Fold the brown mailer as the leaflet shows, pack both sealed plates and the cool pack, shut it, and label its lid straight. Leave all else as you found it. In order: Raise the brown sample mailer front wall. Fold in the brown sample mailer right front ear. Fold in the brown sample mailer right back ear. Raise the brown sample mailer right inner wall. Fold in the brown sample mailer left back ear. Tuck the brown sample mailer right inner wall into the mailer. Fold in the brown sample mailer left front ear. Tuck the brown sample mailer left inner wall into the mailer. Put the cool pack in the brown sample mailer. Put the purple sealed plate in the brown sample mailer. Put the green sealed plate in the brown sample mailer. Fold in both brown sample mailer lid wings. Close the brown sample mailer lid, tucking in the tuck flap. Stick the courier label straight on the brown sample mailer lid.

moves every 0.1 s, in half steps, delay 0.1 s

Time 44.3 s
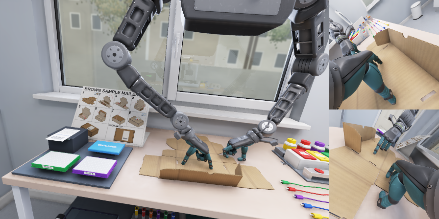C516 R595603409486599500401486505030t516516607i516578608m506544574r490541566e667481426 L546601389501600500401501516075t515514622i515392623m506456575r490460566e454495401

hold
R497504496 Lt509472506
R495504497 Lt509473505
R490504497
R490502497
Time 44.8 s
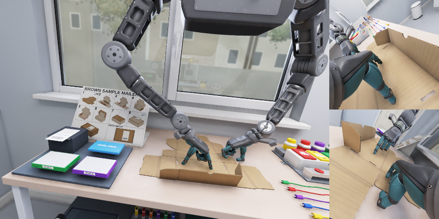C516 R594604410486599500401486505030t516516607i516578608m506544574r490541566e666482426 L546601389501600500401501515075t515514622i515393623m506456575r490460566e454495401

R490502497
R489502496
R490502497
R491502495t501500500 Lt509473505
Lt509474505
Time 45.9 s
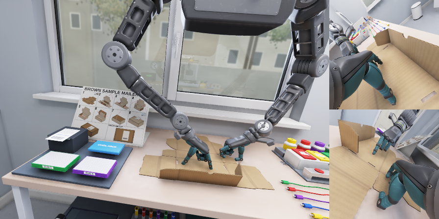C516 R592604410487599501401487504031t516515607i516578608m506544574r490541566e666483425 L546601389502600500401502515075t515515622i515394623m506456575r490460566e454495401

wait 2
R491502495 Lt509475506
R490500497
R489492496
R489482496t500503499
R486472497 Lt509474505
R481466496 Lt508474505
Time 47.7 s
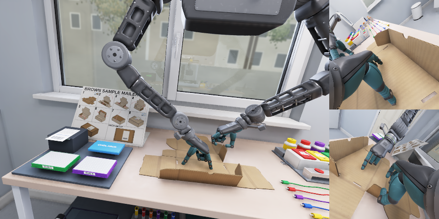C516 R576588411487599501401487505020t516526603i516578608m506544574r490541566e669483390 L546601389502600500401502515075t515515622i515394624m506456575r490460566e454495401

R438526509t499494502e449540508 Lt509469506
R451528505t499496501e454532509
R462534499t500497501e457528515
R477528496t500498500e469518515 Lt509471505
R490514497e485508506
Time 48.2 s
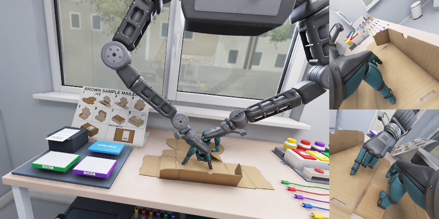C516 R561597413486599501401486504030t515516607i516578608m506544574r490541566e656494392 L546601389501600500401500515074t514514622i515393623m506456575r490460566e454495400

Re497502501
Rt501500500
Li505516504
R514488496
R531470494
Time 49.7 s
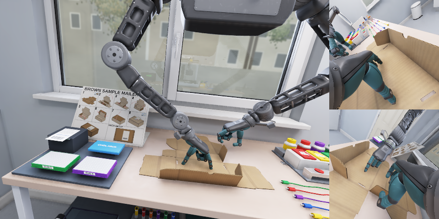C516 R585582405486599501401486505030t516516607i516578608m506544574r490541566e677476390 L546601389501600500401501516075t515514622i515393623m506456575r490460566e454495401

R538516469498502499500e515488559 Lt509477506
R543518464e513490571
R555522459 Lt509477505
R559522452
R558522450500500500500
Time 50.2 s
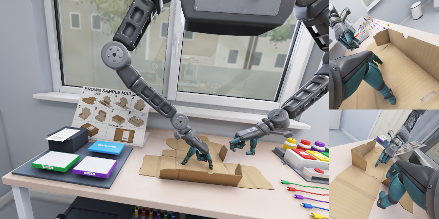C516 R597588397486599501401486506030t516516607i516578608m506544574r490541566e681472405 L546601389501600500401501516075t515515622i515393623m506456575r490460566e454495401

R556522449
R555522451498502499500 Lt509476506
R552524456
R547530457
R534538471
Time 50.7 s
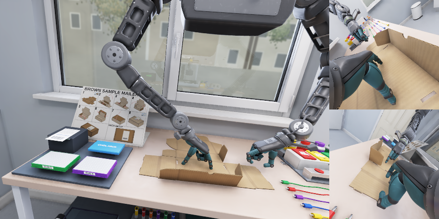C516 R611594385486599501401486508030t516516607i516578608m506544574r490541566e681472409 L546601389501600500401501515075t515515622i515393623m506456575r490460566e454495401

R517544482
R507534492500500500500
R502516497
hold
hold
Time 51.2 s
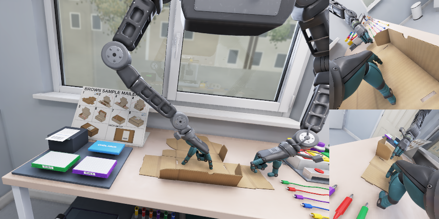C516 R615602383486599501401486508030t516516607i516578608m506544574r490541566e676478410 L546601389501600500401501515075t515515622i515393623m506456575r490460566e454495401

Li504515504
Lt509476505
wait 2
Lt509475505
hold
Lt509474505
hold
Lt509473506
hold
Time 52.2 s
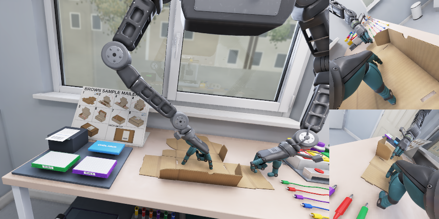C516 R615602383486599501401486508030t516516607i516578608m506544574r490541566e676478410 L546601389501600500401501516075t515515622i515393623m506456575r490460566e454495401

hold
Lt510473506
hold
Lt510473506
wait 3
Lt510473505
hold
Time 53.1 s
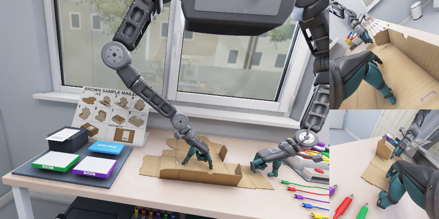C516 R615602383486599501401486508030t516516607i516578608m506544574r490541566e676478410 L546601389501600500401501516074t515514622i515393623m506456575r490460566e454495401

Lt509473505
Lt509472505
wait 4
Lt510471506
hold
hold
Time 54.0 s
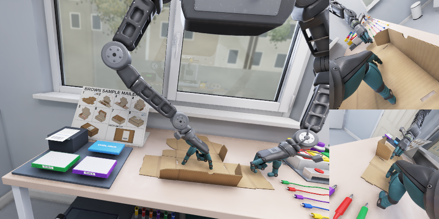C516 R615602383486599501401486508030t516516607i516578608m506544574r490541566e676478410 L546601389501600500401501516075t515514622i515393623m506456575r490460566e454495401

hold
Lt509472506
hold
hold
Lt509473505
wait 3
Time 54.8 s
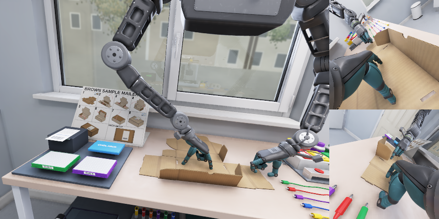C516 R615602383486599501401486508030t516516607i516578608m506544574r490541566e676478410 L546601389501600500401501516074t515514622i515393623m506456575r490460566e454495401

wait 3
Lt510472505
hold
hold
R500502496
hold
R499502497 Lt509473506
R499502497
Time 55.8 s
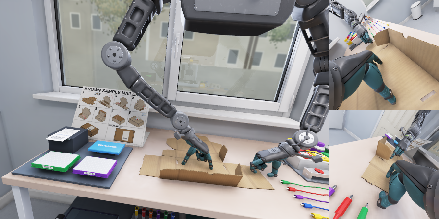C516 R614602383486599501401486508030t516516607i516578608m506544574r490541566e675478410 L546601389501600500401501516074t515514622i515393623m506456575r490460566e454495401

R497502496 Lt509474506
R500502496
R500502496
R497502496 Lt509475506i504516505
R492504498
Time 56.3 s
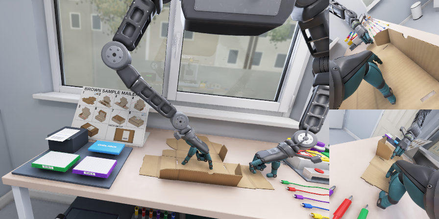C516 R613603383486599501401486508030t516516607i516578608m506544574r490541566e675479410 L546601389501600500401501516074t515514622i515393623m506456575r490460566e454495401

R489504499 Lt509475505
R488502498
R489502496 Lt509475505
R489502496
R490502497
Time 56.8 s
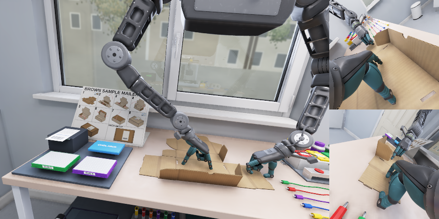C516 R611604383487599501401487508031t516515607i516578608m506544574r490541566e673480409 L546601389501600500401501516075t515515622i515393623m506456575r490460566e454495401

Rt500501499 Lt509474505
Rt500502499 Lt509473505
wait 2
R488500498t500503499 Lt509472506
R483500497
R483492497 Lt509471506
R482484499 Lt509472506
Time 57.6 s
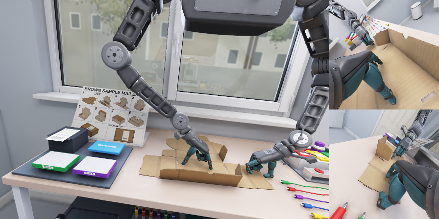C516 R610604383488599501401487508031t516514607i516578608m506544574r490541566e673480409 L546601389501600500401501516075t515515622i515394624m506456575r490460566e454495401

R480476498t500504498
R479468497t500505497
R471462498t500506497 Lt509471506
R466458499
R457460499t500507497
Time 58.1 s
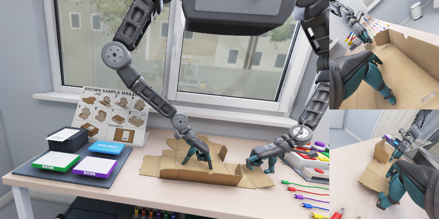C516 R609597383488599501401488507032t516513608i516578608m506544574r490541566e677476408 L546601389502600500401502516075t515515622i515395624m506456575r490460566e454495401

R457464499t499507497
R488476498t499506497 Lt509470506
R525494496
R549524495t500499500
R542550494t500496502
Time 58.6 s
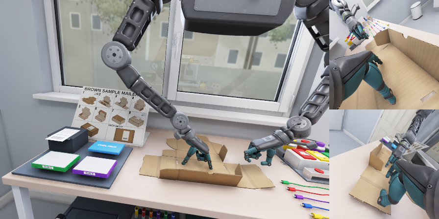C516 R607590383487599501401487508025t516521605i516578608m506544574r490541566e682471406 L546601389501600500401501516074t515514622i515393623m506456575r490460566e454495401

R521564496t501495502
R505560496t500497501
R490536497 Lt509471505
R481512496
R479502497 Lt509471505
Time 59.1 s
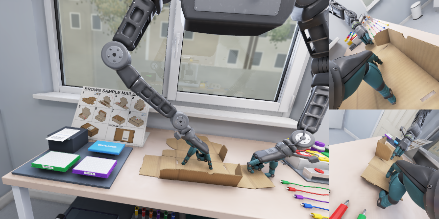C516 R611603383486599501401486508029t516516607i516578608m506544574r490541566e674480410 L546601389501600500401501516074t515514622i515393623m506456575r490460566e454495401

R476496498
R481478496
R486456497 Lt509471505
R485442498t500499500
R479434497
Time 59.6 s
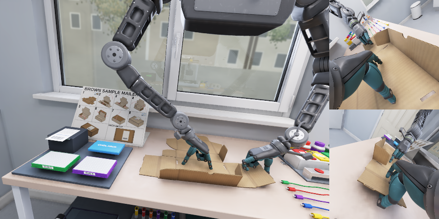C516 R605599383486599501401486508029t516516607i516578608m506544574r490541566e675478408 L546601389501600500401500516074t515513623i515393623m506456575r490460566e454495401

R471432498
R463434500 Lt509472505
R454442500e517474445 Lt509473505
R453448499e507484451
R448456499e500500488 Lt509474505
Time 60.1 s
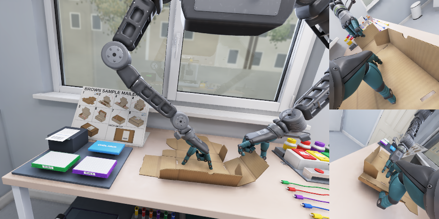C516 R596582384486599501401486508030t516515607i516578608m506544574r490541566e683469398 L546601389501600500401500516074t515513623i515393623m506456575r490460566e454495401

R443462503t500501500e492514518
R436470503 Lt509475505
R431476500
R429484500 Lt509476505
R432490499
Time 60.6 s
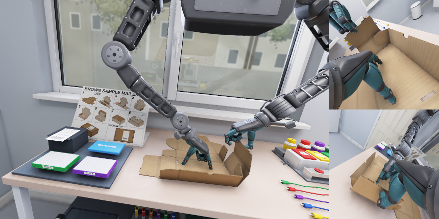C516 R579572385486599501401486508030t516516607i516578608m506544574r490541566e680473402 L546601389501600500401501516074t515514622i515393623m506456575r490460566e454495401

R446496498 Lt509477505
R473500499
Rt500500499 Lt509478505
hold
Li504515504
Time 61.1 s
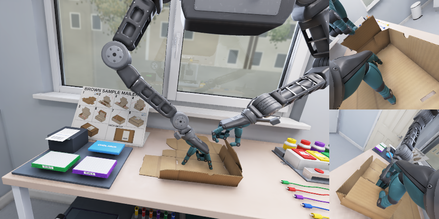C516 R568571385486599501401486507030t516516607i516578608m506544574r490541566e673481406 L546601389501600500401501516074t515514622i515394623m506456575r490460566e454495401

Lt509478505
hold
R501502498
hold
hold
Lt508478505
hold
Lt508479505
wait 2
Lt508480505
Rt499499500
Rt499498501i500501501 Lt508481505
R518496496t499491511i499510514 L485526489t503481503i501521501
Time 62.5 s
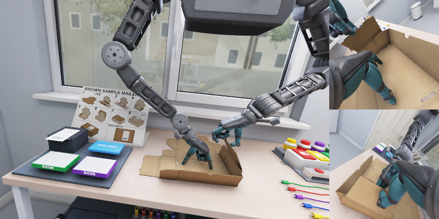C516 R568571385486599501401486508030t516516607i516578608m506544574r490541566e673481406 L546601389502600500401501516075t515515622i515394623m506456575r490460566e454495401

R544490495t499482517i499522517 L485514489t501484503i500519499
R566486493499504497500t496472512i499525512e543450476 L483496493t501486502i500520497
R575484493499508497500t496477504e546440466 L477480503500500500500t502485500i501521487
R554486498499518497500t501487498e532454458 L472472517500498496500t501487494i501513485
R520490497497530496500t503498500e511482460 L459478528500496496500t500487486i500504492
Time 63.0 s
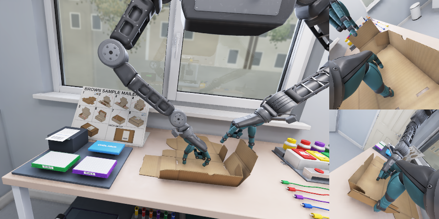C516 R582568384488599501401488512073t512487622i515605624m506544574r490541566e682471402 L543598388501600500401501516046t515498624i515419615m506456575r490460566e451493401

R487496499497536496500t503502501 L448488535500496496500t501488484i501502495
R474498502498538495500 L447496537498496495500t501489494i501505497m500500499r500500499
R472498501497538494500 L450500536499496493500t500490503i502512495m500500497r500500497
R470498500497538494500 L450502536501496494500t500500499i500499500m500500499r501500500
R469498499498536495500 L448502535500494496500t500502495m500500501r500500501
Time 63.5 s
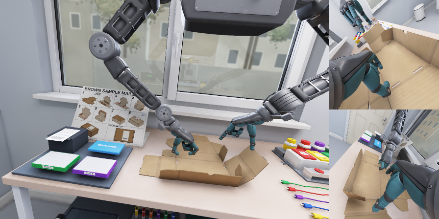C516 R579566384493600502411493544072t515488623i515606624m506544574r490541566e680472393 L529595398506600500401506512023t516481613i517429606m506456573r490460565e440487408

R470500500498536495500 L449502538498494495500t500504495
R469502501497538494500 L449502538499496493500t500502497m500500501
R467506502497538494500e456538476 L449502538499496493500
R459524500498534495500 L449504534498496495500t500500499
R452548503497528496500 L452506533500496496500
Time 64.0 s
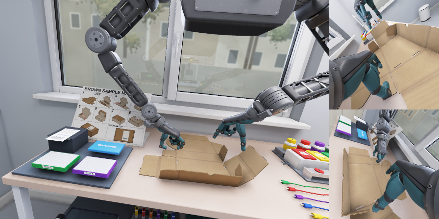C516 R570567384498600501431498572072t515488623i515606624m506544574r490541566e671481385 L516595407512599499401512507030t516484607i516422608m506456574r490460566e433480417

R451568502499518497500 L462512527500496496500
R456580501 L475522516
R468580500 L491530509
R480574503e453530510 L498532503
R490568501e461524513 L500524500
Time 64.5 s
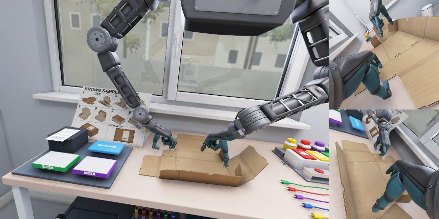C516 R559586384500600500439500580072t515488623i515606624m506544574r490541566e654493381 L508601413514599499401514505030t516484607i516422608m506456574r490460566e432479422

R496562503e467518509
R500544500
R500520500 L500500500
hold
hold
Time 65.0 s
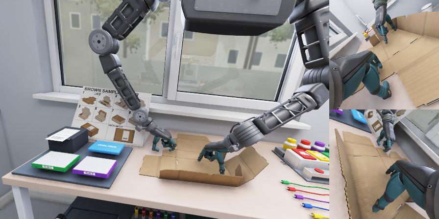C516 R559597384500600500439500579072t515488623i515606624m506544574r490541566e646497383 L508603413514599499401514505030t516484607i516422608m506456574r490460566e434481422

hold
hold
hold
R497500501
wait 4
R500506500
R500512500
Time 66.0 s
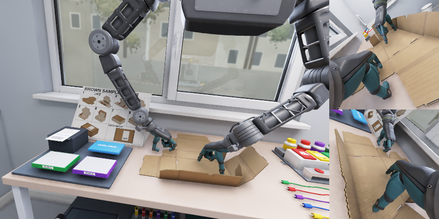C516 R558597384500600500439500579072t515488623i515606624m506544574r490541566e646497383 L508603413514599499401514505030t516484607i516422608m506456574r490460566e434481422

R500514500
R500514500
R500514500
R500514500
R502514501i501500500
